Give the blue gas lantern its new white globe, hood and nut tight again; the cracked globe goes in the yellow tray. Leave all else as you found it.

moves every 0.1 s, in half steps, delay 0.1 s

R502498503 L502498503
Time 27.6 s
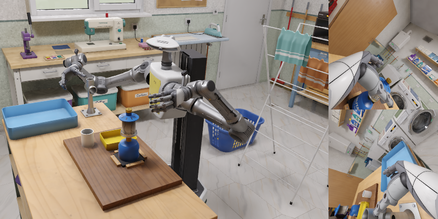C525 R382657681553512416418534453104t509490633i525612635m507613635r489613631e399705791 L494634564401513489490507599104t509510633i525388635m506387635r489387631e605687603

R502496503 L502494503
R501488502e499490498 L501488502e499490498
R501478502e502480499 L501478502e499478498
R502468503e502470499 L502468503e500468500
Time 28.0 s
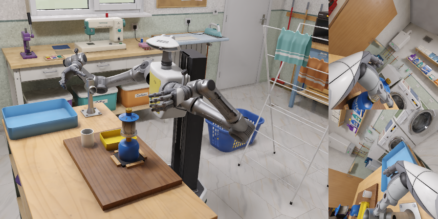C525 R382655681553512416418534453104t509490633i525612635m507613635r489613631e399704791 L494632564401513489490507599104t509510633i525388635m506387635r489387631e605686603

R502460503e500464500 L502460503e500460500
R502452503e497454500 L501450504e499452496
R501446502e496450498 L500444503e497448492
R500448503e498452497 L502446503e496450495
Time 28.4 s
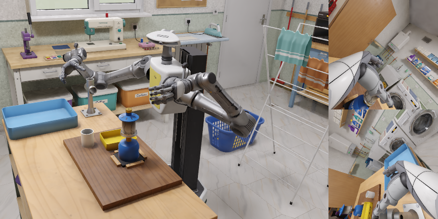C525 R382647681553512416418534453104t509490633i525612635m507613635r489613631e399697791 L494624565401513490490507599104t509510633i525388635m506387635r489387631e605678603

R500450503e499454498 L502450503e499454498
R502454503e500456500 L502454503e500454500
R502454503e500456500 L502454503e499456498
R502454503e500456500 L502454503e499456498
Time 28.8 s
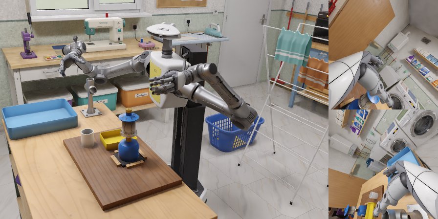C525 R382638681553512416418534453104t509490633i525612635m507613635r489613631e399686791 L494615564401513489490507599104t509510633i525388635m506387635r489387631e605668602

R502456503e500458500 L502454503e499456498
R502460503e500460500 L501458504e500458500
R502456503e500460500 L501456504e499458498
R501456502e500458500 L501456502e499458498
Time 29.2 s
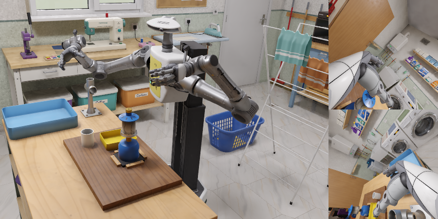C525 R382628681553512416418534453104t509490633i525612635m507613635r489613631e399678791 L494605565401513489490507599104t509510633i525388635m506387635r489387631e605659602

R501454502e499458498 L501454502e499456498
R501458504e500460500 L502456503e500458500
R501458504e502462499 L502458503e500460500
R502456503e500458500 L502456503e499456498
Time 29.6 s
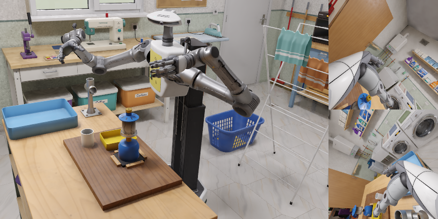C525 R382620681553512416418534453104t509490633i525612635m507613635r489613631e399669791 L494597564401513489490507599104t509510633i525388635m506387635r489387631e605650602

R502456503e500458500 L501456504e499456498
R502456503e500458500 L502456503e499456498
R502458503e502460499 L502456503e500458500
R501454502e500456500 L502454503e499456498
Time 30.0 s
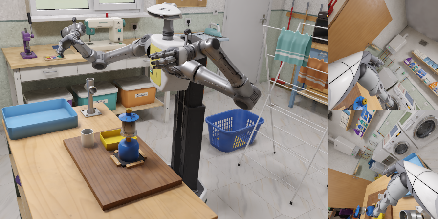C525 R382611681553512416418534453104t509490633i525612635m507613635r489613631e399660791 L494588564401513489490507599104t509510633i525388635m506387635r489387631e605642602

R501454502e500456500 L501454504e499456498
R501454504e500456500 L502454503e499454498
R502458503e502460499 L502456503e500458500
R502466503e506466501 L502464503e501462504
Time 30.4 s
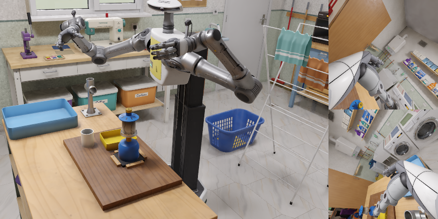C525 R382601681553512416418534453104t509490633i525612635m507613635r489613631e399651791 L494578564401513489490507599104t509510633i525388635m506387635r489387631e605632602

R502476503e506474501 L502474503e501472504
R501486504 L502486503e501486502
hold
hold
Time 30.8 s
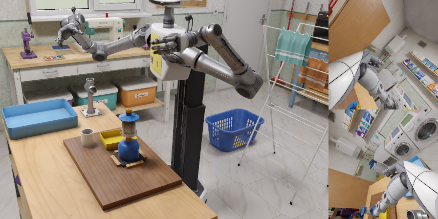C525 R382597681553512416418534453104t509490633i525612635m507613635r489613631e400645791 L494574564401513489490507599104t509510633i525388635m506387635r489387631e605627604

hold
hold
hold
B500502500
B498506500
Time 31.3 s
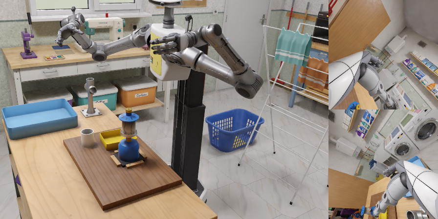C525 R382597681553512416418534453104t509490633i525612635m507613635r489613631e399645791 L494574564401513489490507599104t509510633i525388635m506387635r489387631e605627603

B497513501
B495521502
B493528502
B491535502
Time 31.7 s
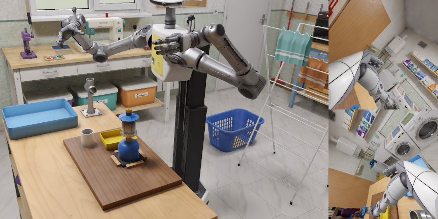C525 R384597678553512416419534453104t509490633i525612635m507613635r489613631e402645787 L496573561401513489490508599104t509510633i525388635m506387635r489387631e608627599

B490541502
B488547503
B487553503
B486557504
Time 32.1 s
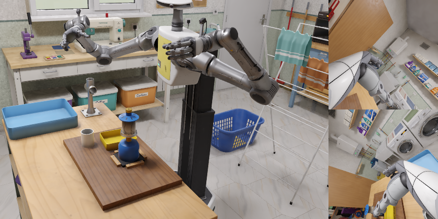C525 R395597659554512417419534452104t509490633i525612635m507613635r489613631e410645772 L509574544402513488489508599104t509510633i525388635m506387635r489387631e618627586

B485561504
B483565504
B483568504
B482570505
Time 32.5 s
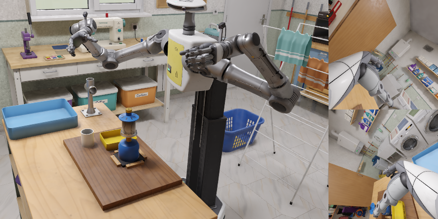C525 R410597635555512417420534451104t509490633i525612635m507613635r489613631e424645749 L525574521402513487488507599104t509510633i525388635m506387635r489387631e634627565

B482570505
B482571504
R502498503 B483571504
B483569504
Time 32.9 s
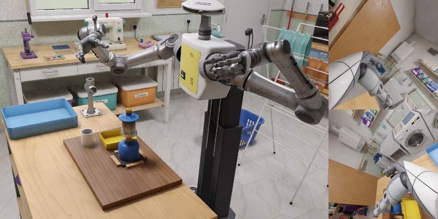C525 R428597608556512418420534450104t509490633i525612635m507613635r489613631e440645722 L544574495402513486487507599104t509510633i525388635m506387635r489387631e652627541

B483567505
B483565504
L502496506 B484562504
B485557504
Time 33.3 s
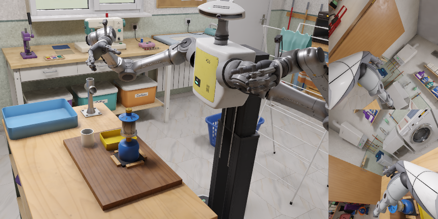C525 R445597583557512419421534450104t509490633i525612635m507613635r489613631e456645697 L562574471402513485486507599104t509510633i525388635m506387635r489387631e670627518

B487553504
B488547503
B490541502
B491535502
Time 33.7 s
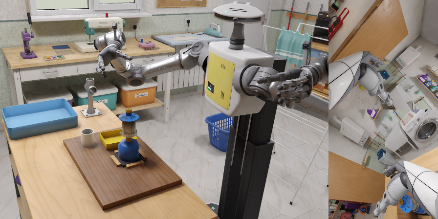C525 R458597563558512419421534449104t509490633i525612635m507613635r489613631e468645677 L577574453402513484485507599104t509510633i525388635m506387635r489387631e684626500

B493529502
B495521501
B497514501
hold
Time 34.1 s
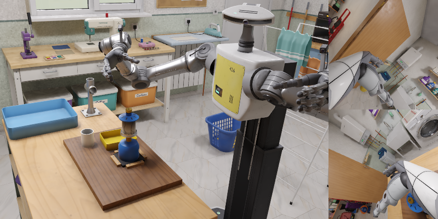C525 R465597554558512420421534448104t509490633i525612635m507613635r489613631e475645666 L584574444402513484484507599104t509510633i525388635m506387635r489387631e692626490

hold
hold
hold
hold
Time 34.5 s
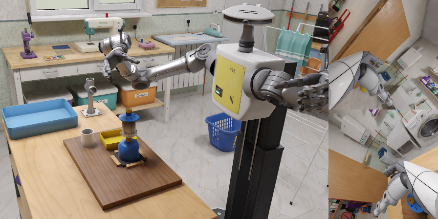C525 R465597553558512420422534448104t509490633i525612635m507613635r489613631e476645664 L584574444402513483484508598104t509510633i525388635m506387635r489387631e693626489

hold
hold
hold
hold
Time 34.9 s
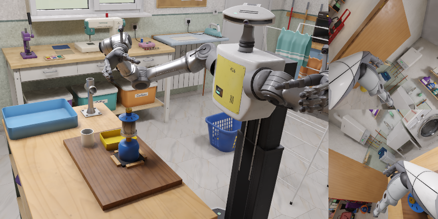C525 R466597553558512420421534448104t509490633i525612635m507613635r489613631e476645664 L585574443402513483484507598104t509510633i525388635m506387635r489387631e694627489

hold
Rr500495501
Rr499471498
Ri501500500r499437474
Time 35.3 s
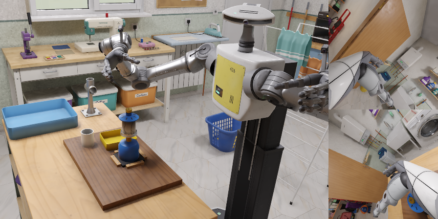C525 R465597553558512420422534448104t509490633i525612635m507613635r489610632e476645664 L584574444402513483484507598104t509510633i525388635m506387635r489387631e693627489

Rr501438447
Rr505465447
Rr503493467
Rr499498491
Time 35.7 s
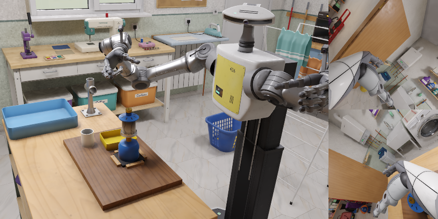C525 R465597553558512420422534448104t509490633i526612635m507613635r490544585e476645664 L585574444402513483484507598104t509510633i525388635m506387635r489387631e693627489

Rr500499495 L502498503
hold
Li498500500m499513500r500505501
Li495500500m499542489r499529498
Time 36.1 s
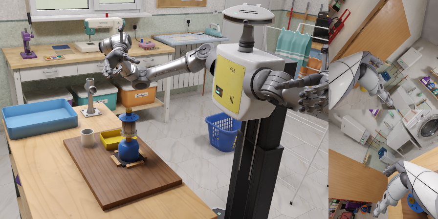C525 R465597553558512420421534448104t509490633i526612635m507613635r490543572e476645664 L585574443402513483484507598104t509510633i525388635m506388635r489387631e693627489

Li493500500m499560463r499563474
Li494500500m501549448r501562447
Li496500500m501524458r505535447
Lr503509469
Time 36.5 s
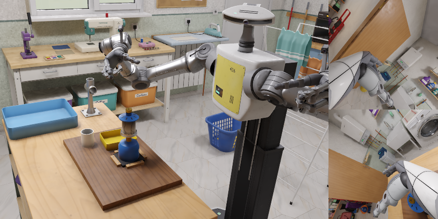C525 R465597553558512420422534448104t509490633i526612635m507613635r490543572e476645664 L585574444402513483484507598075t509510633i518388635m506451592r490454594e693627489

Lm500501494r499502490
Lm500500498r500501494
R504498502
R509498496504498505500 Lr500499497
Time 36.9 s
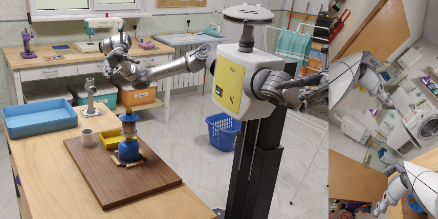C525 R465597553558512420422534448104t509490633i526612635m507613635r490543572e476645664 L585574443402513483484507598073t509510633i516390635m506453581r489457573e693627489

R520500483508494511500e487474492
R534502468514488522500e479454488
R547508459521484532500e473434483
R555514453528480542500e468412479
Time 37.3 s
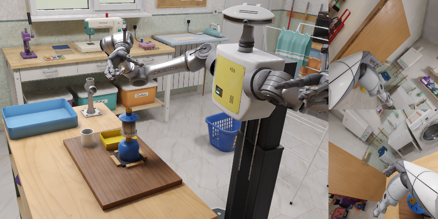C525 R471598548561524425421529446104t509490633i526612635m507613635r490543572e474640662 L584574444402513483484507598073t509510633i516390635m506453580r489457571e693627489

R557522456534478550500e468394476
R550530464538476556500e472378478
R540536476542478558500e479368481
R523538494543480560500e488362484 Le499496498
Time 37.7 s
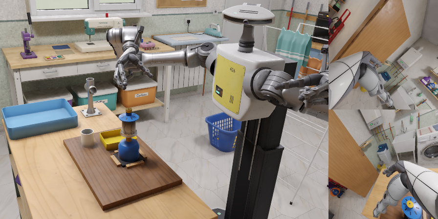C525 R481605540556562445423515438104t509490633i526612635m507613635r490543572e468620658 L585574443402513483484507598073t509510633i516390635m506453580r489457571e694627489

R506536508543482560500e498366487
R488528521544484557500e507368493
R475520533542488551500e515376497
R466512539537492545500e520390500
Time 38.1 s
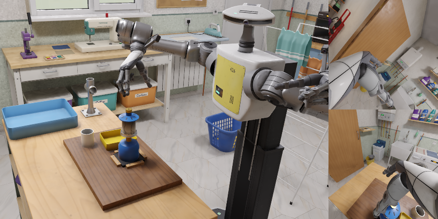C525 R480614542528593475427504432104t509490633i526612635m507613635r490543572e467592655 L585574443402513483484507598073t509510633i516390635m506453580r489457571e694627489

R466504542533494538500e522408504
R468500538525496531500e522426504
R473496532519498523500e518446504
R484494522512498513500e510468500
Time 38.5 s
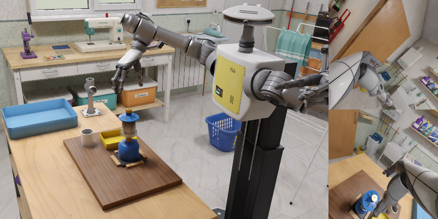C525 R473616550506600494429500429104t509490633i526612635m507613635r490543572e471573657 L585574444402513483484507598073t509510633i516390635m506453580r489457571e694627489

R494496512
R499498506501500502500
hold
hold
hold
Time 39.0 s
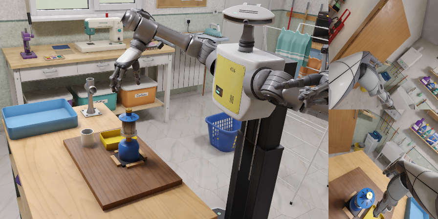C525 R470615553500600500430500429104t509490633i526612635m507613635r490543572e472569657 L585574443402513483484507598073t509510633i516390635m506453580r489457571e694626489

hold
R504498505
hold
R504498505
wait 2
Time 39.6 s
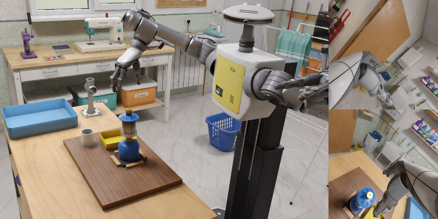C525 R470615553500600500430500429104t509490633i526612635m507613635r490543572e472569657 L585574443402513483484507598073t509510633i516390635m506453580r489457571e694626489

R501498504500520500500t500503501i500499501m500499500 L494506502501502502500t501497500i500501500e490512490
R501502504500544500500t501506501i500495501m500495500 L484516499503504500500t501494501i500504501e479524478
R503510500500572500500t501509501i500492501m500492500 L470532492507508503500t501493500i500504500e470536472
R504520499501590502500t502511500i500491500m500490500 L455546488510510503500t501494500e470532472
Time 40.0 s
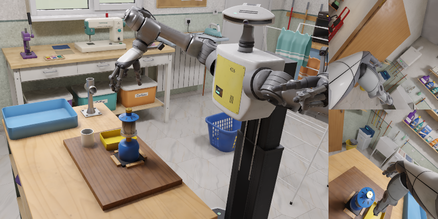C525 R470616553501600500417500445098t509494634i526607636m507610635r490543572e473566655 L582576443402513485486506599066t509506634i517395636m506453580r489457571e692629488

R503528500501600502500t502509499m500490500 L437562488512514503500
R501536502503604500500t501509500m500489500 L427570491514518502500
R502540503503604500500t501509500i500497499m500489500e522476390 L419570497514518502500t500499500i500494498
R502544503503602500500t502510500i500493499m500489500e542452391 L416570504513518501500t500489501i500501500m500500499r500500499
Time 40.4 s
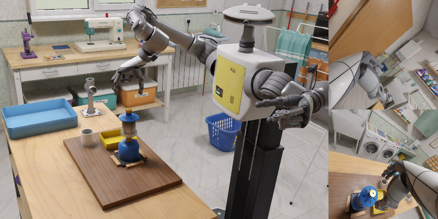C525 R471621553501600499400501504078t511505634i526600636m507598635r490543572e475562637 L570588441401511496495498600059t510501633i517399637m506453580r489457571e686635482

R504544505501602502500t502510500i500490500m500489500e553448395 L415566512510520500500t500500501i500492498m501500500r500500501
R504542505501604502500t502510500i500490500m500489500e547470402 L414562518510520500500t500502500i500495498m501500500r500500501
R501538504503604500500t501509500i500490500m500495500e534496411 L413556526507520500500m500500501
R498534504503604500500t500502500i500489500m500495500e519520427 L410554533506520498500
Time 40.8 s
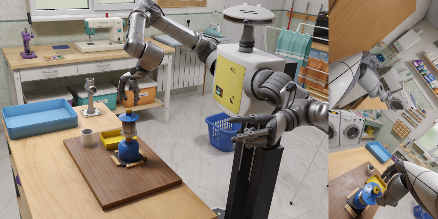C525 R471632553500600499436501577052t513518634i526589636m507583635r490543572e484553617 L550603443401510512511489599059t510500634i517396637m507453580r489457572e678638475

R498530504500602500500t500502500i500495500m500497500e512526442 L409552541505520496500m499500500r500500499
R500522503500602500500t500502500i500495500e501534460 L411548547503522498500
R502512503500602500500t500504499m500498499r500500499e488542479 L414544555502522496500t500497501
R504508505499602498500t501515497i499492498m500493498r500500497e476548495 L417540560502522496500t501480501i500511502m500500498r500500498
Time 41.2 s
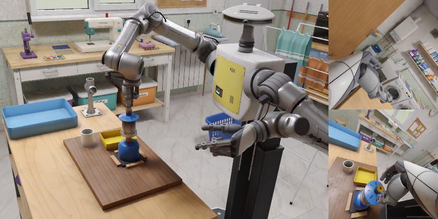C525 R470638553500600500504500600042t514522634i526581636m507579635r490543572e486557605 L531614451404510527526486596059t510501634i517399637m506453580r489456571e667638466

R501506504499602498500t500501500i500499500m500499500r499500500 L420538563499522496500t502463498i501529501m501500496r500500497
R501506504499602498500t500505500i500496500m500497500r500500499 L422538566498522497500t503455493i502540498r500500497
R501506504499602498500t499493502i500503501m500504501r500500502 L424538572498522497500t497517499i499479496m500500502r500500502
R501506504499602498500r500500501 L427534577496522495500i499466497
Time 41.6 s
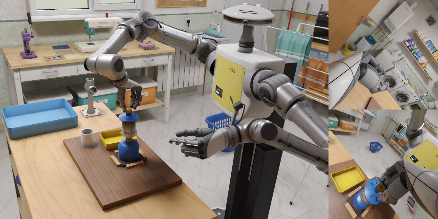C525 R471639553499600500570500571032t515528633i526576635m507576635r489543570e481565608 L514623464410513542540485591002t517462632i518435638m507453577r489456568e653639457

R502504506497604500500 L431532582495524494500i498466497
R502504506497602500500 L436532583494524495500t503481499i500524497
R504502505497602500500 L439534586492524496500t504475500i499524499
R502502503496604498500 L443534588491524494500t503481499i500518497
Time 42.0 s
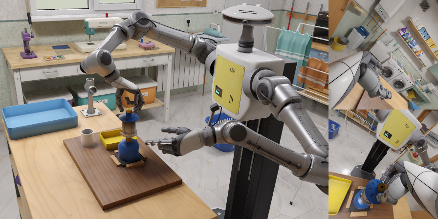C525 R470640553499600501600501506039t514523634i525579636m507579635r489543571e475567621 L499631481418517555554487583035t513485635i516415639m507453580r489456571e636642452

R502500503496604498500 L447534590491524494500t500500499i500498498
R501500504496600498500e503472586 L452536594488524494500t499508499i500492499
R504498505497584500500 L456538596486524495500t498510500i500490500
R504496505496560501500 L461538597485526493500t498511500i500489500
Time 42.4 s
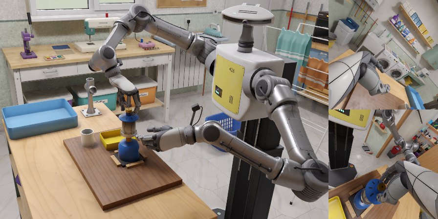C525 R470641553500600501579501439039t514523634i525579636m507579635r489543571e474563640 L488639500429524567567491574027t514479634i516419636m507453580r489456571e619647450

R502496503496532501500 L467542598484526495500t498511500i500489500
R501496502497512500500 L471546597482526496500t498512500i500489500
R501500502 L477550598481526494500t498512500i500489500
L480550596480526492500t498510500i500491500
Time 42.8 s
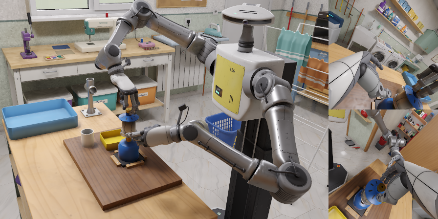C525 R471641553500600500565500424039t514523634i525579636m507579635r489543571e476559646 L482649520443534575579496561048t511493634i516405636m507453580r489456571e603651452

L482548592481524494500
L482542584485518496500
L481538573490512497500
L478534562494508499500
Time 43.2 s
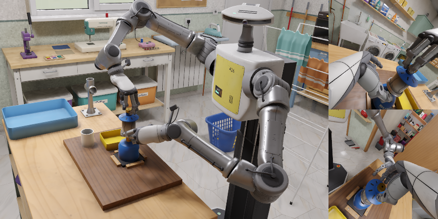C525 R471641553500600500565500424039t514523634i525579636m507579635r489543571e476559646 L478659538456545578587500549060t510501634i516398636m507453580r489456571e589655456

L477528554
L478526548
L484520539
L490512527
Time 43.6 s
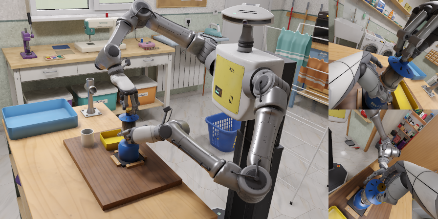C525 R471641553500600500565500424039t514523634i525579636m507579635r489543571e476559646 L473666549458546578588500547060t510501634i516398636m507453580r489456571e580662463

L495504514
L501500504
hold
hold
hold
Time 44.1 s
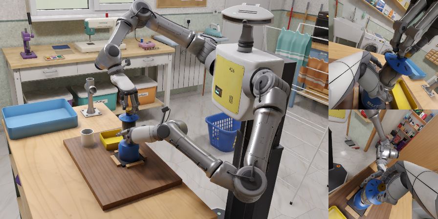C525 R471641553500600500565500424039t514523634i525579636m507579635r489543571e476559647 L472667551458546578588500547060t510501634i516398636m507453580r489456571e578665466

hold
hold
L504498502
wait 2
L501498502
hold
Rt501505500i500496500m500497500 Lt500499500i500502500
Rt501508500i500493500m500494500 Lt501495500i500506500
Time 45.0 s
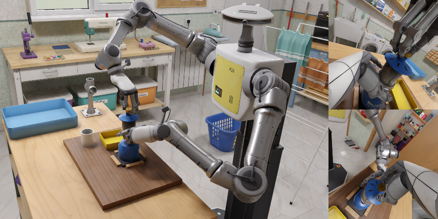C525 R471641553500600500565500424039t514523634i525579636m507579635r489543571e476559647 L472667551458546578588500547060t510501634i516398636m507453580r489456571e578665466

Rt502511500i500490500m500491500 Lt501492500i500509500
Rt502510500i500489500m500489500 Lt501491500i500510500
Rt501504500i500494500m500490500 Lt501492500i500504500
Rt500498499i500499499m500496500 Lt500498500i500499500
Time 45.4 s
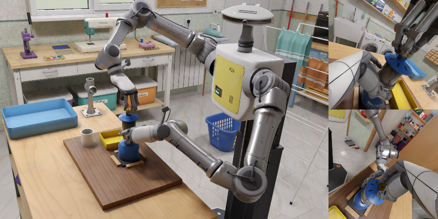C525 R471641553500600500565500424024t515531635i525571636m507572635r489543571e476559647 L472667551458546578588500547050t511495634i516405636m507453580r489456571e578665466

Rt501509497i500495498m500498498 Lt500498500
Rt503524492i499488496m500492496r500500497 Lt500495500i501508500m500500499r500500499
Rt505537485i497482494m499486493 Lt501479498i502524498m500500497r500500497
Rt505540482i496481493m499483492r500500497 Lt502465493i503537493m500500496
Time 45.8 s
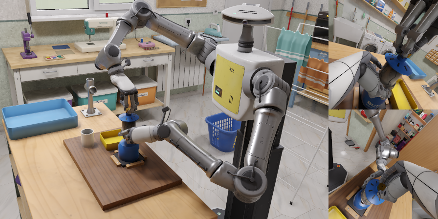C525 R471641553500600500565500424019t515532634i526567635m507567635r489543571e476559646 L472667551458546578588500547046t512491634i516405636m507453580r489456571e578665466

R504496502500494500500t505539482r500500497 Lt503461491i504539491r500500497
R503496500500484500500t505538482i497480492r500500497 Lt503462491m500500497r500500497
R503498500500468500500t505538482r500500497 Lt502469494i501531494m500500497r500500497
R503498500498454501500t504537483m500485492r500501497 Lt501478497i499523497m500500497r500500497
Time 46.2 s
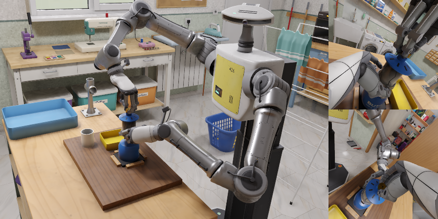C525 R471641553500600500567500426016t516534634i525567635m506566635r489544567e475560646 L472667551458547578588501547040t512488634i518410635m507453576r489456568e578665466

R503498500500440500500t504536484i497481493m500485493r500501497 Lt501484499i499516499m500500497r500499497
R503498500501424502500t504534485m500486493r500501497 Lt501488499i500511499m500500497r500499497
R503498500501408502500t503533486i497482494r500501497 Lt501491500i500508500m500500497r500499497
R503498500501396502500t503532487m500487494e506528395 Lt501492500i499506500m500500497r500499497
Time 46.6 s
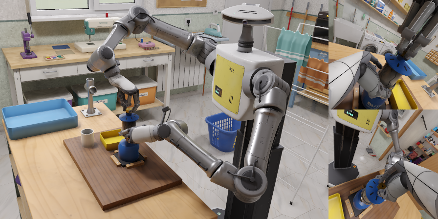C525 R470641553500600499592500461016t516535634i526567635m506566635r489545563e473565637 L472667551458546578588501547042t512489634i517410635m507453572r489456564e578665466

R503498500501386502500t503531487i497483494r500501498 Lt501490500i499508500m500499497
R503498500501384502500t503530488i497484494r500501499 Lt502484499i500513499r500499499
R503498500503382500500t503529488m500488494 Lt502477497i501521497
R504498502504384502500t502529489m500488495r500501500e535492418 Lt502474496i501524496
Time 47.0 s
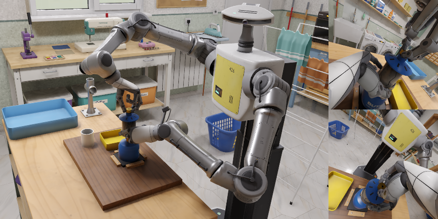C525 R470641553500600498593500537016t516534634i526567636m506566635r489546560e476569618 L472667551458546578588501547042t512489634i517410636m507452569r489454561e578665466

R504498502502384503500t502528489i497485495 Lt503475496i501523497
R502498503501384502500t502529489 Lt502479498i500520498
R502498503501382502500t502529489e532462472 Lt502483498i500516498r500499499
R502498503501382502500t502528489i497485494 Lt502486499i500513499m500499499
